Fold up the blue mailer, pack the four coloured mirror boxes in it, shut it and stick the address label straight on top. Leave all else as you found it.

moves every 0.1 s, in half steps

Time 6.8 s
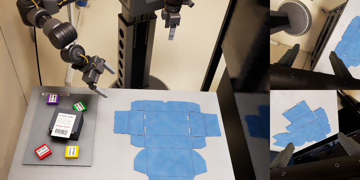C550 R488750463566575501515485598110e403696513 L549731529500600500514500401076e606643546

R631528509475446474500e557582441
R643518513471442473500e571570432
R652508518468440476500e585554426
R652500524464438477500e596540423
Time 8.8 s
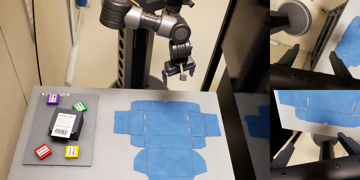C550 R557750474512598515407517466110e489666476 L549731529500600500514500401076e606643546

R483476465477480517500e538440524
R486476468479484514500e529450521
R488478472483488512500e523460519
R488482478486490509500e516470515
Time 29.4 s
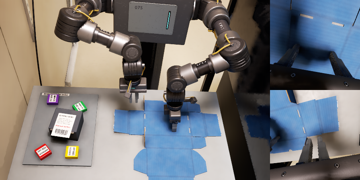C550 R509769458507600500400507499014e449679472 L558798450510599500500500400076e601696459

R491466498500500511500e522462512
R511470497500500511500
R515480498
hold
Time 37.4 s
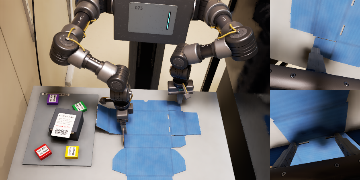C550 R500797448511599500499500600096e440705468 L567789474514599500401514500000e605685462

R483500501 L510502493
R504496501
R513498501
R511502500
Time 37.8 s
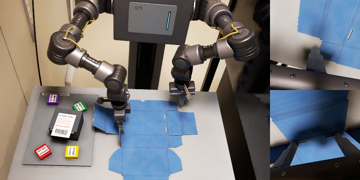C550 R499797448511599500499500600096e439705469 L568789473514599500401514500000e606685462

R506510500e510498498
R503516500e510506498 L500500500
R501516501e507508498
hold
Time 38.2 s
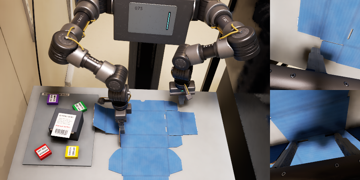C550 R500798448510599500499500600095e440705468 L568789473514599500401514500000e607685462

hold
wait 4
L500500497
hold
hold
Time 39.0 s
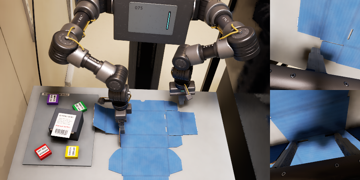C550 R500798448510599500499500600095e440705468 L568789473514599500401514500000e606685462

L504514498
L506528500500498500500
L506536500
L503536500500498500500
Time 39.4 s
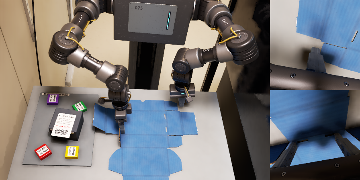C550 R500798448510599500499500600095e440705468 L569794473514599500401514499000e607689461

L500532500
L496528499e487518493
L491518498
L489508498
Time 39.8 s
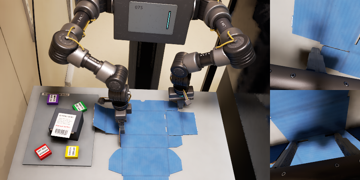C550 R500798448510599500499500600095e441704468 L568798474515599500401515498000e605693460

L486504498
L486502498
L486496498
L491488498
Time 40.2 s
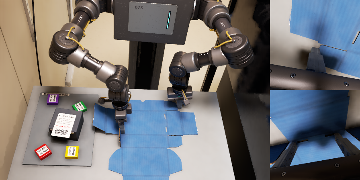C550 R500798448510599500499500600095e441704468 L567798474515599500401515498000e603693460

L490476496
L486468498
L479464497
L472462495
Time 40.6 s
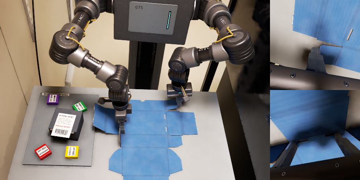C550 R500798448510600500499500600095e441704468 L565792474515599500401515498000e602688461

L463462496
L455466496
L442476495500500506500
L433490496499500510500
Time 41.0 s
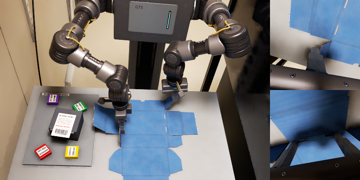C550 R500798448510600500499500600095e441704468 L557785473514599500401514498000e598682462

L428512496499500513500e469510496
L433524496501500514500e470522494
L443536497501500514500
L453544498501500514500
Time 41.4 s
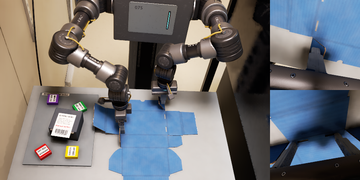C550 R500798448510599500499500600095e440704468 L546789473507600500400507498000e591686461

L469546498500500511500
L483540498499500510500
L496528499
L503516497
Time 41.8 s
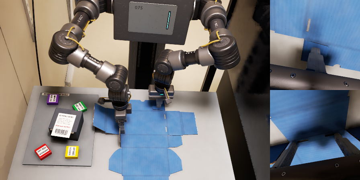C550 R500798448510599500499500600095e440704468 L542796473500600500400500498000e591694459

hold
L506498497
L514462491501500496500
L523420481500500494500
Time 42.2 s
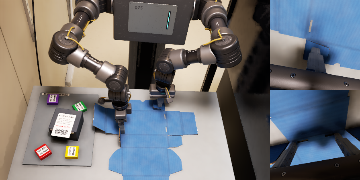C550 R500798448510599500499500600095e440704468 L543792472501600500400501498000e592692460

L535400465500500494500e539408525
L547408446501500493500e552420526
L556430424501500493500e555442523
L562450410501500493500
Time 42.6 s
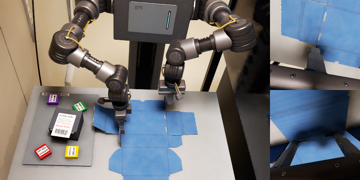C550 R500798448510599500499500600095e441704468 L553775461505600500400505498000e601677464

L563472400501500493500
L561490396501500493500
L557512392500500494500
L551534395498500493500
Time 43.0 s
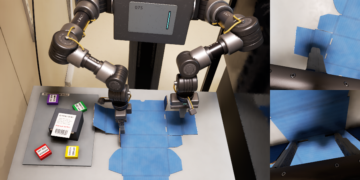C550 R500798448510599500499500600095e440704468 L564774440509600501400509498000e607676465

L540562409498500493500
L530582427498500493500
L517582453500500494500
L506570476498500496500e482556484
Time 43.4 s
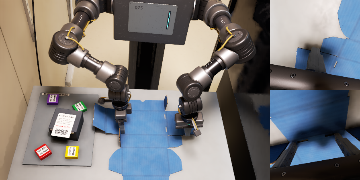C550 R500798448510599500499500600095e440704468 L570788428513599501401513498000e603687461

L500542492e493538490
L499518499e501520496
hold
hold
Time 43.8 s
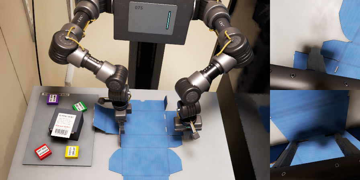C550 R500798448510599500499500600095e440704468 L570791428514599500401514498000e602692460

hold
hold
L500502497
L500504497
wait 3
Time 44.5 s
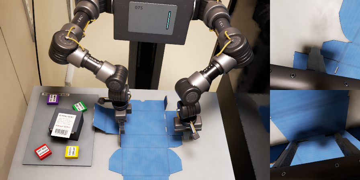C550 R500798448510599500499500600095e440704468 L570792428514599500401514498000e602692460

L501518499501502499500
L500532500
L500538500
L496530499
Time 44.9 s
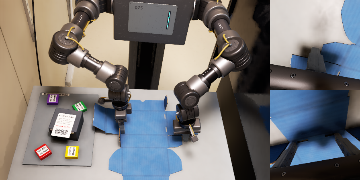C550 R500798448510599500499500600095e440704468 L570797428514599501401515499000e601696459

L493518499
L489508498
L486504498
L486504498
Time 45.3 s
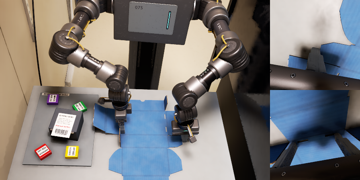C550 R500798448510599500499500600095e441704468 L568798428515599500401515499000e599697459

L489498498
L490488499
L490476499
L486468501
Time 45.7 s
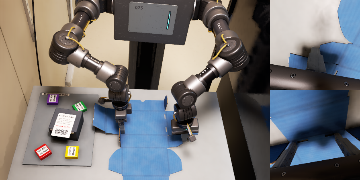C550 R500798448510600500499500600095e441704468 L568795428515599500401515498000e599696459

L479464499
L470462500
L463464499
L453466498
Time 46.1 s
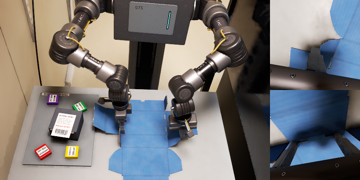C550 R500798448510600500499500600095e441704468 L564788428516599500401516498000e596691460

L442478498500502506500
L433492498500502508500
L428514499501502514500
L435524497501500514500
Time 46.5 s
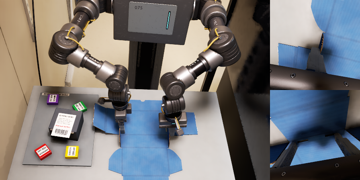C550 R500798448510599500500500600095e441704468 L551786428510600500400510499000e590691460

L443536497501500514500
L452544499499500513500
L469546498499500510500
L483540498500500508500
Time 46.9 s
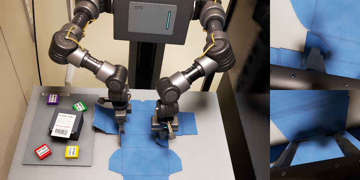C550 R500798448510599500500500600095e440704468 L543793428503600500400503499000e587697459

L497530497500500506500
L503518497
hold
L504502498501498499500
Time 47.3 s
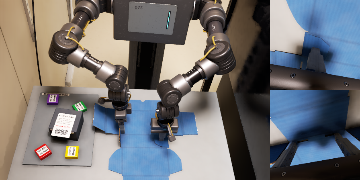C550 R500798448510599500500500600095e440704468 L542797427500600500400500499000e588700458

L507468501500484497500e502470504
L507432507500468494500
L504406517498458496500
L498410531500458494500
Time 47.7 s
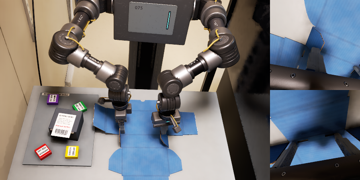C550 R500798448510599500500500600095e440704468 L543783430502600499403502478000e590692460

L491428551500458494500e505438515
L484452567500460494500e496450513
L488478551501474496500e495470509
Le497492503
